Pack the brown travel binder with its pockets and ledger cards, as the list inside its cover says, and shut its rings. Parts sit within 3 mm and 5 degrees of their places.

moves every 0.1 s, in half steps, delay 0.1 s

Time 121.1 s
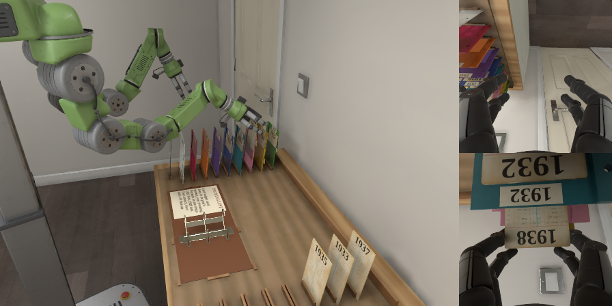C528 R529628558579558518478499598077t518452647i518545647m482541647r482459647e435607485 L452608603541591510475500597094t518555647i518445647m482445647r482554647e385604558

Rt500492500i500509500m500512500r500488500
R497498498i500509500m500512500r500488500
Rt500497500
hold
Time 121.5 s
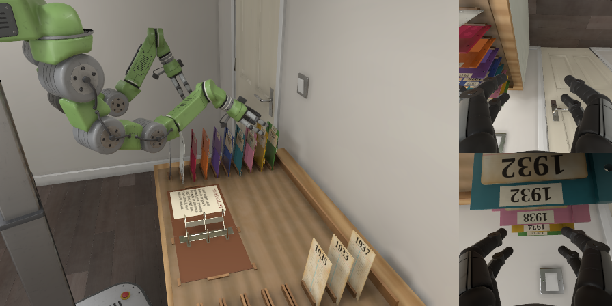C528 R529628558579558518478499598091t518444647i518552647m482551647r482449647e435607485 L452608603541591510475500597094t518555647i518445647m482445647r482554647e385604558

Rm500502500
hold
R499494497
R501486496
R504476483
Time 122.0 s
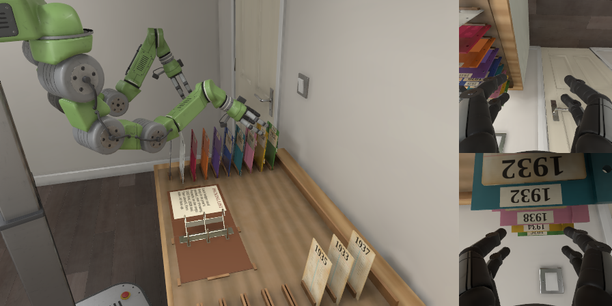C528 R529628558579558518478499598094t518445647i518554647m482555647r482445647e435607485 L452608603541591510475500597094t518555647i518445647m482445647r482554647e385604558

R508468464
R513464441
R518468418
R520474403500502500500
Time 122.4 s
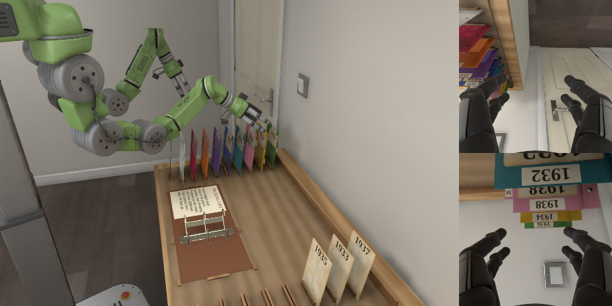C528 R531622552579558518478499598094t518445647i518554647m482555647r482445647e435607481 L452608603541591510475500597094t518555647i518445647m482445647r482554647e385604558

R522478394
R521486391
R521494391499500502500
R518500391499500504500
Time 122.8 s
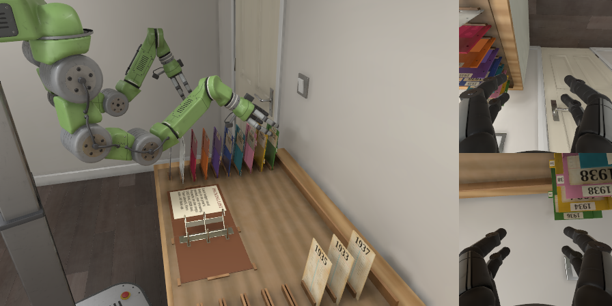C528 R535617530579558518478499598094t518445647i518554647m482555647r482445647e433611470 L452608603541591510475500597094t518555647i518445647m482445647r482554647e385604558

R517504390
R517506390498500503500
R517508390498500503500
R517506390499500504500
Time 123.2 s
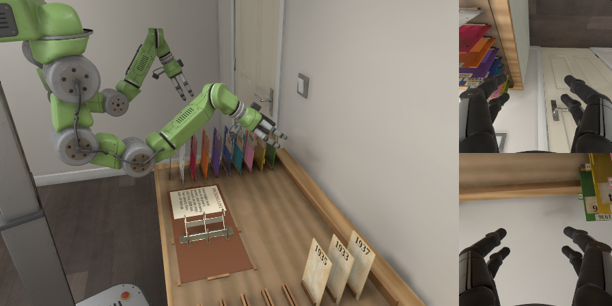C528 R539618508577561518478499597094t518445647i518554647m482555647r482445647e431613460 L452608603541591510475500597094t518555647i518445647m482445647r482554647e385604558

R517508390499502504500
R517506390498502503500
R516508392498500503500e505508472
R516506392498500503500
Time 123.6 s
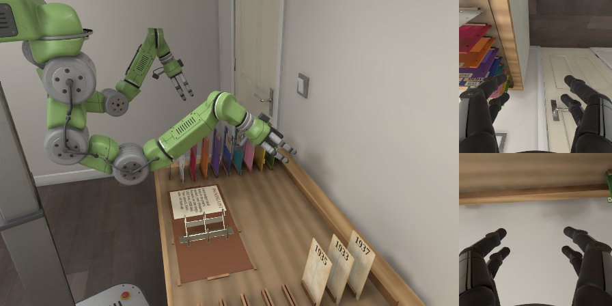C528 R543620485576563518478499598094t518445647i518554647m482555647r482445647e429614452 L452608603541591510475500597094t518555647i518445647m482445647r482554647e385604558

R517506390498500503500
R517506390498500503500
R517508390499502504500
R517506390499502504500
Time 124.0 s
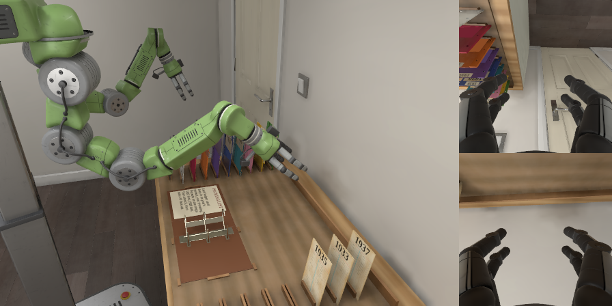C528 R547622462574565518477499597094t518445647i518554647m482555647r482445647e431615446 L452608603541591510475500597094t518555647i518445647m482445647r482554647e385604558

R517506390498500503500
R516506392498500503500
R516506392498500503500
R516508392498500503500
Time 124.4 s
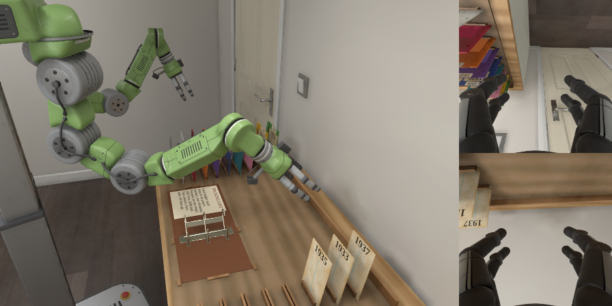C528 R551624440572567518477499597094t518445647i518554647m482555647r482445647e436613440 L452608602541591510475500597094t518555647i518445647m482445647r482554647e385604558

R516510392
R517512393499502502500
R518518396
R522520401
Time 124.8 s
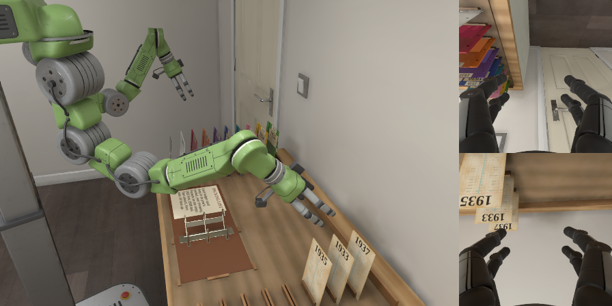C528 R554626417570569517477499597094t518445647i518554647m482555647r482445647e442610431 L452608602541591510475500597094t518555647i518445647m482445647r482554647e385604558

R520522410
R516516426
R509512451
R504504473
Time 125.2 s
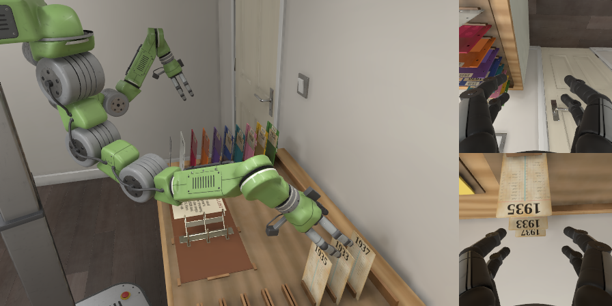C528 R559631398570569517477499597094t518445647i518554647m482555647r482445647e448607422 L452608602541591510475500597094t518555647i518445647m482445647r482554647e385604558

R498500492
hold
hold
hold
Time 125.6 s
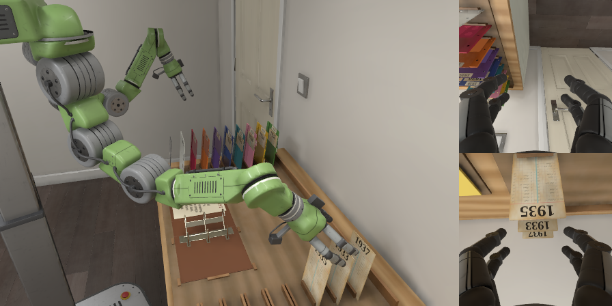C528 R560632394570569517477500597094t518445647i518554647m482555647r482445647e450606420 L452608602541591510475500597094t518555647i518445647m482445647r482554647e385604558

hold
hold
R496498502
hold
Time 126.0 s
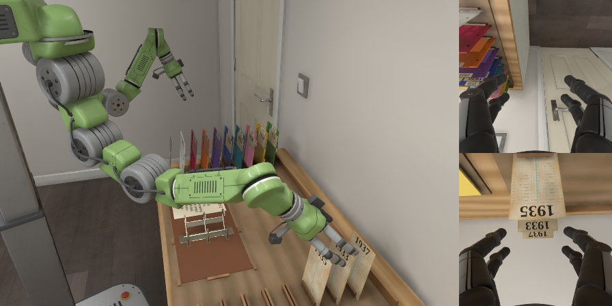C528 R560632394570569517477500597094t518445647i518554647m482555647r482445647e450606420 L452608602541591510475500597094t518555647i518445647m482445647r482554647e385604558

hold
hold
R496504502t500502500i500499500m500498500r500502500
R496512502499498502500t500503500i500498500
R495522504t500502500i500499500m500499500r500501500
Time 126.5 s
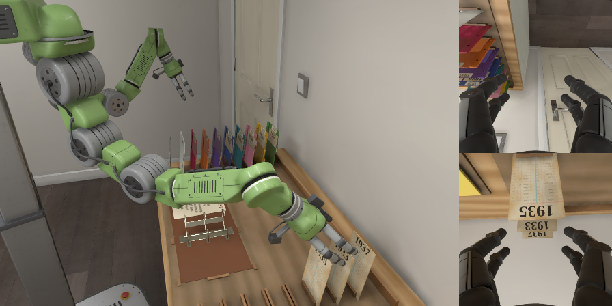C528 R560632395570569516477500597093t518445647i518554647m482555647r482445647e449606421 L452608602541591510475500597094t518555647i518445647m482445647r482554647e385604558

R495530504t500502500i500498500m500498500r500502500
R493534503t500500499i500499500m500499500r500501500
R493532500t500501500i500498500m500497500r500502500
R494524498500500500500t500499500i500500499m500500499r500500499
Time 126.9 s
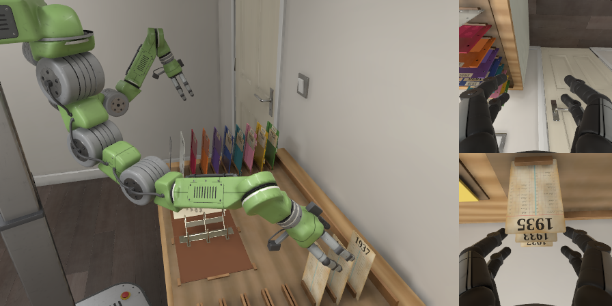C528 R559639395570570517477500597089t518448647i518553647m482553647r482447647e449608421 L452608602541591510475500597094t518555647i518445647m482445647r482554647e385604558

R496514499m500501500r500499500
Ri500501500m500501500r500499500
R497500501
hold
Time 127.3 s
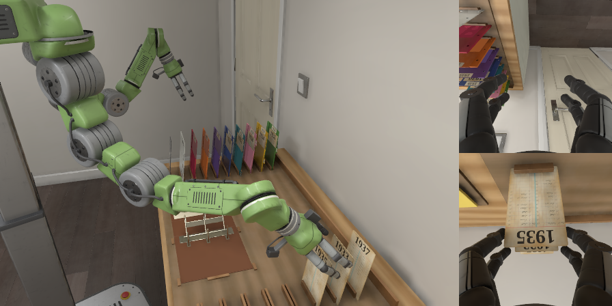C528 R559642395570570517477500597089t518447647i518552646m482553647r482447647e448609421 L452608602541591510475500597094t518555647i518445647m482445647r482554647e385604558

hold
Rt500504500i500497500m500497500r500503500
Rt500506500i500491500m500495500r500509500
Ri500495500m500495500r500505500
Ri500495500m500495500r500505500
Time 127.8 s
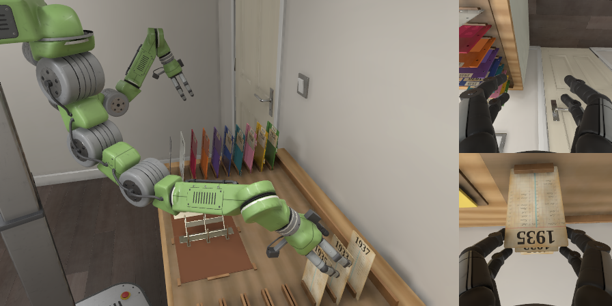C528 R559643395570570517477500597081t518451647i518548647m482550646r482452647e448609421 L452608602541591510475500597094t518555647i518445647m482445647r482554647e385604558

Ri500496500m500495500r500504500
Rt500501500m500495500r500504500
Rt500503500i500497500
Rt500499500i500499500m500499500r500501500
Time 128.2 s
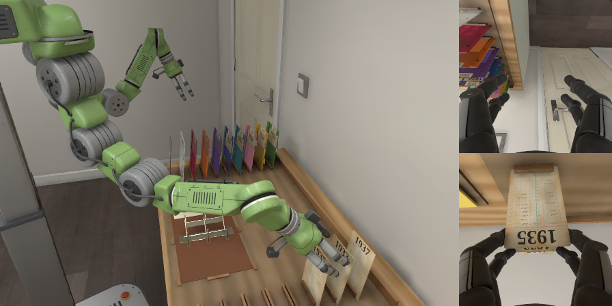C528 R559643395570570517477500597075t518453647i518544647m482544646r482456647e448609421 L452608602541591510475500597094t518555647i518445647m482445647r482554647e385604558

Rt500501500i500497500m500498500r500502500
R497490501i500496500m500497500r500503500
R498482503t500502500r500503500
R498468511t500503500r500503500
R495458521
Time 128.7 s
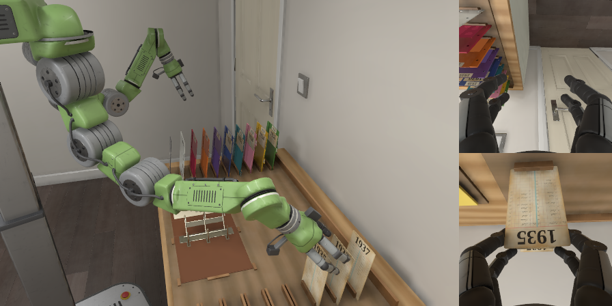C528 R559641395570570517477500597074t518453646i518543647m482541646r482459647e448609421 L452608602541591510475500597094t518555647i518445647m482445647r482554647e385604558

R492446543t500502500m500499500
R485446565
R481446581
R477448591
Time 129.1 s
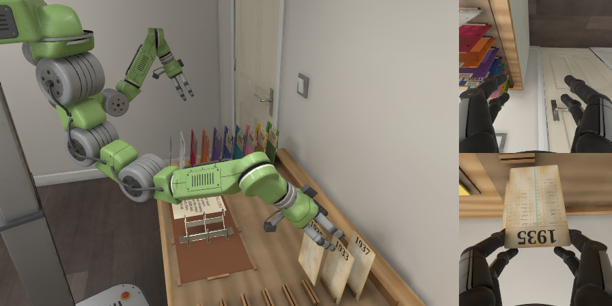C528 R557630406570570516477500597074t518453646i518543646m482540647r482460647e447608425 L452608602540591510475500597094t518555647i518445647m482445647r482554647e385604558

R473450596
R469454595
R462458595501498498500
R455464595502498497500
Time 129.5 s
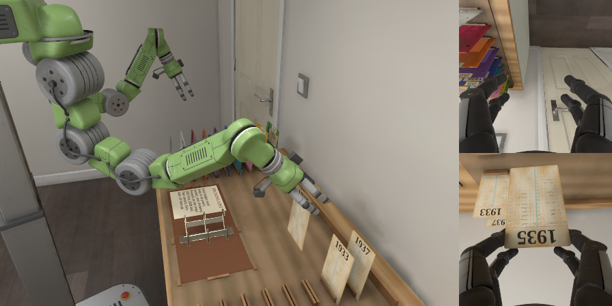C528 R552620425570570516477500597074t518453646i518543646m482540647r482460647e441609433 L452608602540591510475500597094t518555647i518445647m482445647r482554647e385604558

R449468596
R447470595502500497500
R447472595
R449472596502498497500
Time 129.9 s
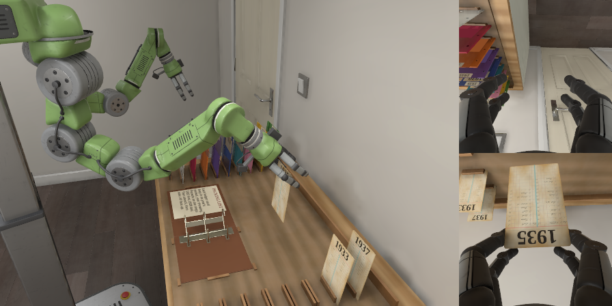C528 R542614445572568517477500597074t518453646i518543646m482540647r482460647e432611441 L452608602540591510475500597094t518555647i518445647m482445647r482554647e385604558

R458472597502498497500
R467472598
R475472601499500497500
R478472603501500496500
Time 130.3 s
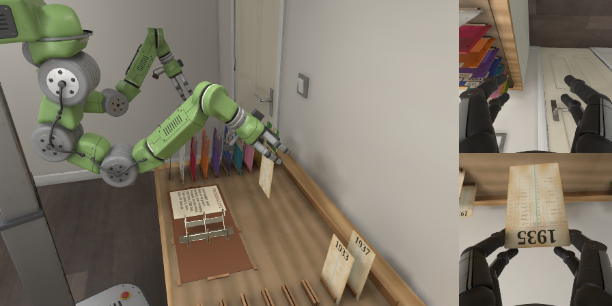C528 R534608466573566517477500597074t518453646i518543646m482540647r482460647e426611446 L452608603541591510475500597094t518555647i518445647m482445647r482554647e385604558

R475474604502498497500
R472474602502498497500
R463474601502498497500
R456474596
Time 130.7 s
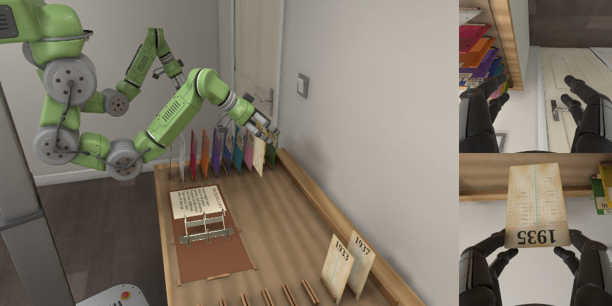C528 R529603487575564517477500597074t518453646i518543646m482540647r482460647e426610452 L452608603541591510475500597094t518555647i518445647m482445647r482554647e385604558

R447474592502500497500
R440476588501500496500
R430476581
R424474572501498498500
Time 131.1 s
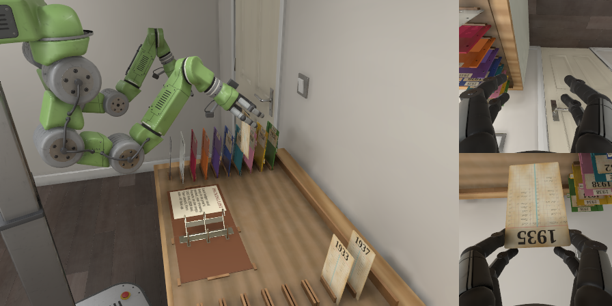C528 R518598507577562517477501597074t518453646i518543647m482540647r482460647e424608458 L452608603541591510475500597094t518555647i518445647m482445647r482554647e385604558

R416474563502498497500
R412476558
R422480565501500498500
R437486575501500498500
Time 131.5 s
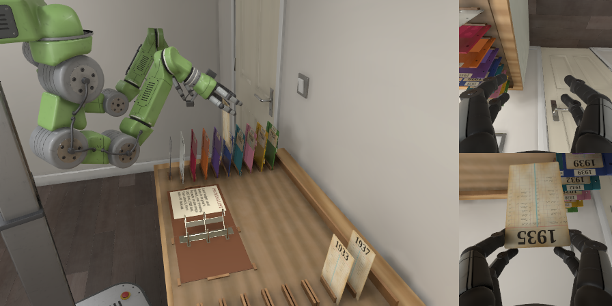C528 R501592521578560519477500597074t518453646i518543646m482540647r482460647e419607462 L452608603541591510475500597094t518555647i518445647m482445647r482554647e385604558

R455498588
R469508592
R478522582
R483534564
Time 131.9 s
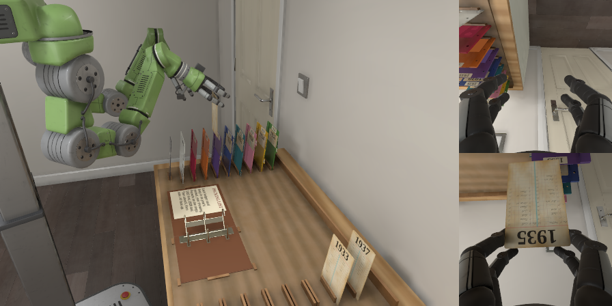C528 R492593539578560518477500597074t518453646i518543646m482540647r482460647e418604471 L452608603541591510475500597094t518555647i518445647m482445647r482554647e385604558

R491550538
R499556519
R504558505
R504550501
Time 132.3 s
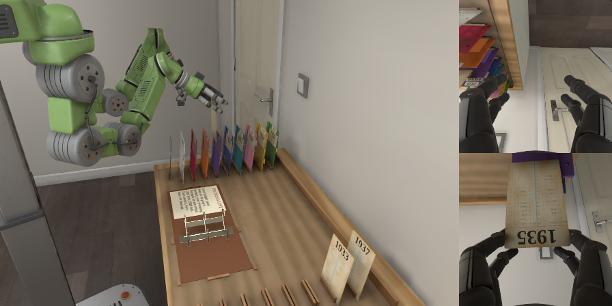C528 R491603547578560518477500597074t518453646i518543646m482540647r482460647e418605474 L451608603541591510475500597094t518555647i518445647m482445647r482554647e385604558

R504538498
R504524498
R501512498
hold
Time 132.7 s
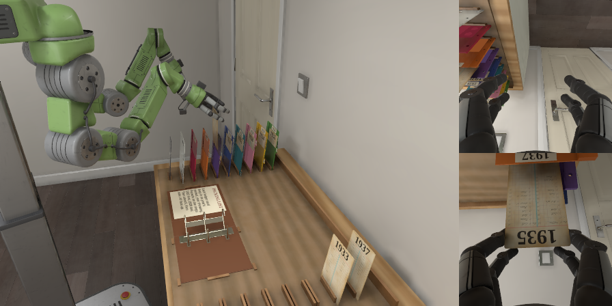C528 R492611547578560519477500597074t518453646i518543646m482540647r482460647e417608472 L452608603541591510475500597094t518555647i518445647m482445647r482554647e385604558

hold
hold
hold
hold
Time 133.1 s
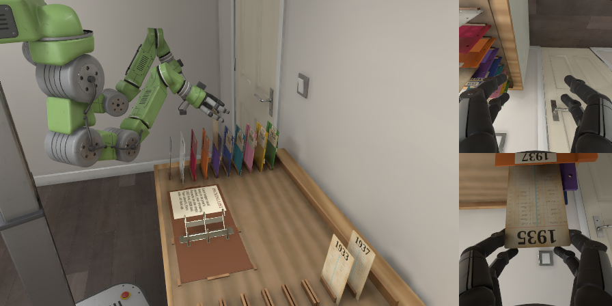C528 R492611548578560519477500597074t518453646i518543646m482540647r482460647e417608472 L451608603541591510475500597094t518555647i518445647m482445647r482554647e385604558

R501498496
hold
R501498496
hold
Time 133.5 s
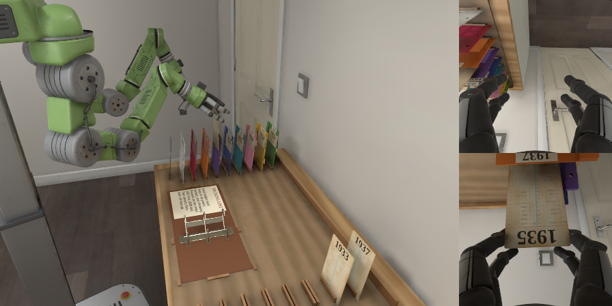C528 R492611547578560519477500597074t518453646i518543646m482540647r482460647e417608472 L452608603541591510475500597094t518555647i518445647m482445647r482554647e385604558

hold
R501500498
R506502499501500498500
R511506502502502497500
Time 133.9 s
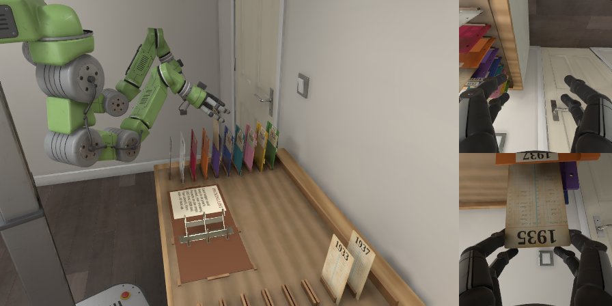C528 R492611547578560519477500597074t518453646i518543646m482540647r482460647e417608472 L452608603541591510475500597094t518555647i518445647m482445647r482554647e385604558

R512510503502502497500
R511516502502502497500
R506522502
R502528501
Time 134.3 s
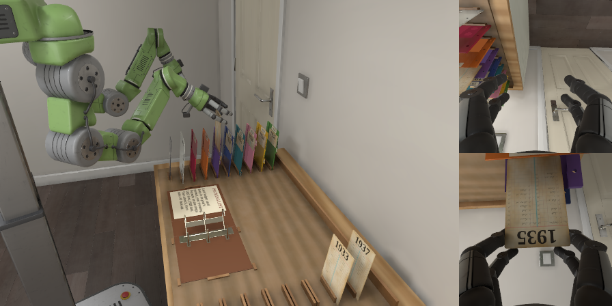C528 R495614548580557518478499598074t518453646i518543646m482540647r482460647e418609472 L452608603541591510475500597094t518555647i518445647m482445647r482554647e385604558

R498532499
R497536498
R497538498
R498538499
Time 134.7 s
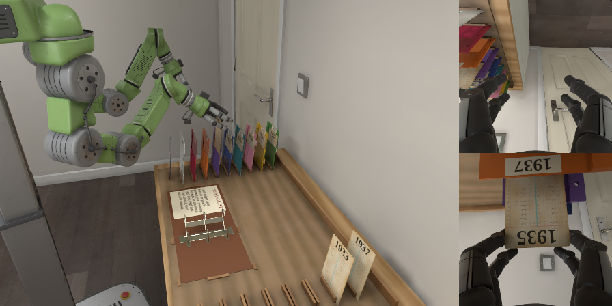C528 R495621549580557518478499598074t518453646i518543647m482540647r482460647e417611471 L452608603541591510475500597094t518555647i518445647m482445647r482554647e385604558

R499532497
R499524497
R499514497
R499506497
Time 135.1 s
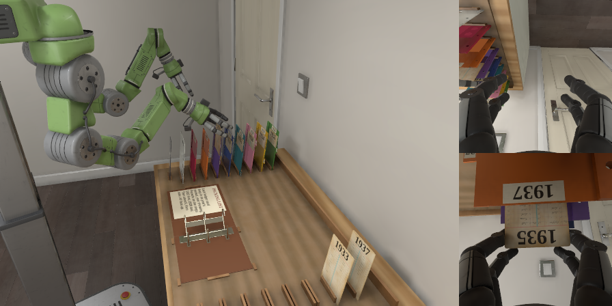C528 R495627549580557519478499598074t518453646i518543647m482540647r482460647e416613469 L452608603541591510475500597094t518555647i518445647m482445647r482554647e385604558

hold
hold
hold
R498494499
R498488499502500501500
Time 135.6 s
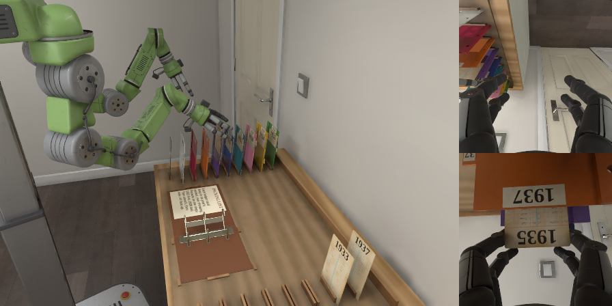C528 R495628549580557519478499598074t518453646i518543647m482540647r482460647e416614469 L452608603541591510475500597094t518555647i518445647m482445647r482554647e385604558

R499480497
R499472497
R498466499
R498462499
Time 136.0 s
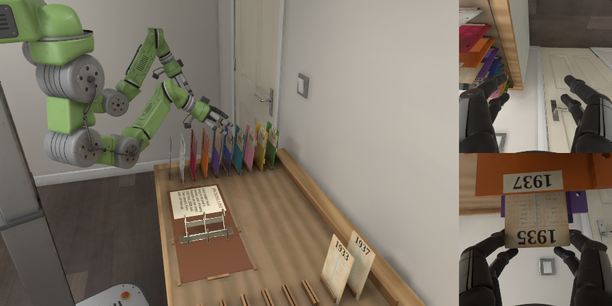C528 R495624549579558519478498598074t518453646i518543646m482540647r482460647e417613469 L452608603541591510475500597094t518555647i518445647m482445647r482554647e385604558

R499462497
R498462496
R498466496
R498468499
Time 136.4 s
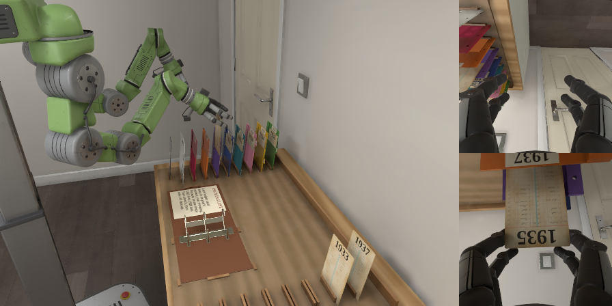C528 R495616549579558519478498598074t518453646i518543647m482540647r482460647e417611471 L452608603541591510475500597094t518555647i518445647m482445647r482554647e385604558

R499478497
R499484497
hold
hold
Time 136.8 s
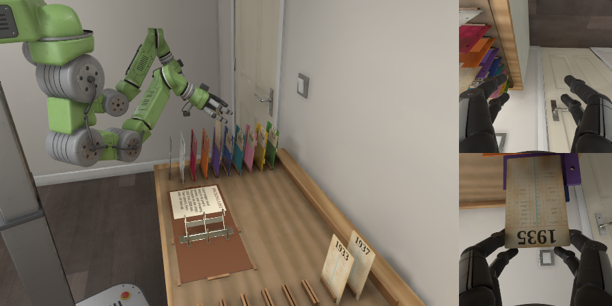C528 R495612549579558519478498598074t518453646i518543647m482540647r482460647e418609472 L452608603541591510475500597094t518555647i518445647m482445647r482554647e385604558

hold
R498498496502500497500
R498500496502500494500
R498506496501500491500
R498514496501500491500
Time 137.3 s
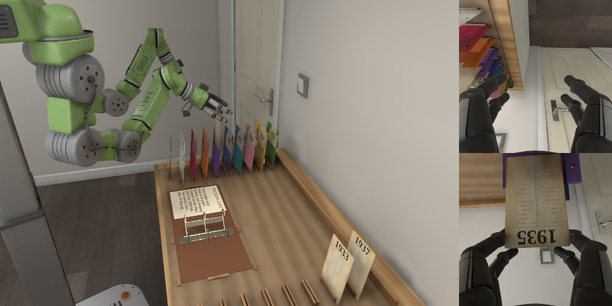C528 R495612549581556519478498598074t518453646i518543647m482540647r482460647e417609472 L452608603541591510475500597094t518555647i518445647m482445647r482554647e385604558

R498522496502500494500
R498528499
R498532499
R498538499
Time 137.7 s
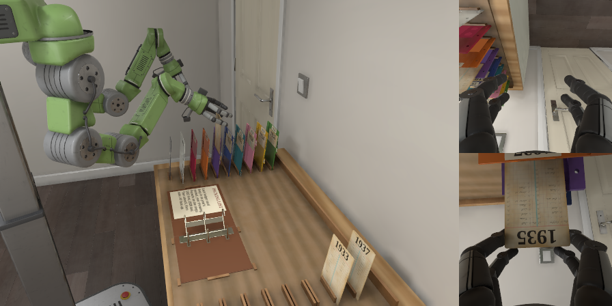C528 R495616549583552520478498598074t518453646i518543647m482540647r482460647e416612470 L451608603541591510475500597094t518555647i518445647m482445647r482554647e385604558

R499538497
R499534497
R498524496
R499514497
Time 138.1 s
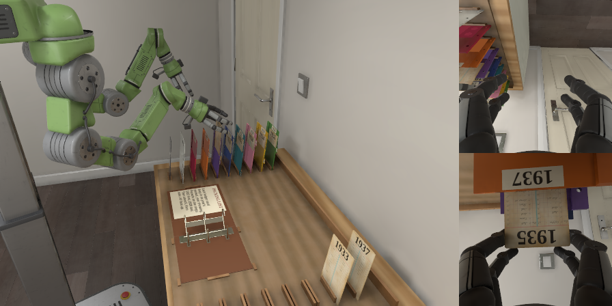C528 R495624549583552520478498598074t518453646i518543647m482540647r482460647e415614468 L452608603541591510475500597094t518555647i518445647m482445647r482554647e385604558

R498506499
hold
hold
hold
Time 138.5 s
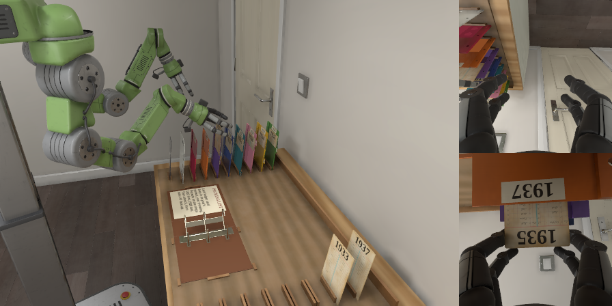C528 R495626549583552520478498598074t518453646i518543647m482540647r482460647e415615467 L452608603541591510475500597094t518555647i518445647m482445647r482554647e385604558

Rt500501500i500499500
Rt500499500i500500501
Ri500501500m500501500r500499500
Rt500498500i500502500m500502500r500498500
Rt500498500i500502500m500503500r500497500
Rt500497500i500503500m500504500r500496500
Rt500492500i500509500m500512500r500487500
Ri500509500m500512500r500487500
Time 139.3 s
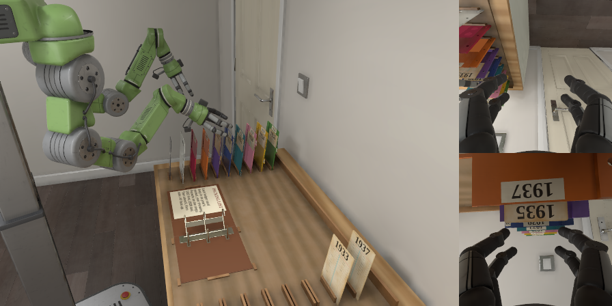C528 R495626549583552520478498598080t518450646i518546647m482543647r482458647e415615467 L452608603541591510475500597094t518555647i518445647m482445647r482554647e385604558

Rt500497500
hold
hold
hold
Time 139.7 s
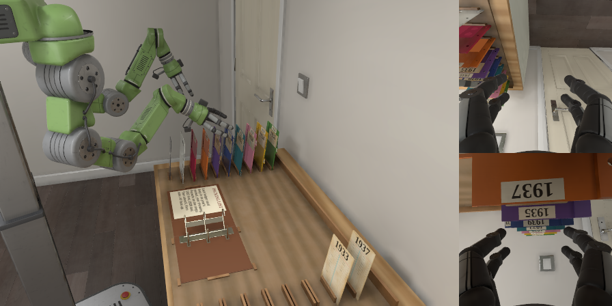C528 R495626549583552520478498598094t518445647i518554647m482554647r482445647e415615467 L452608603541591510475500597094t518555647i518445647m482445647r482554647e385604558

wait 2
R501494496
R500486493
R504476481
R507466461
R515462435
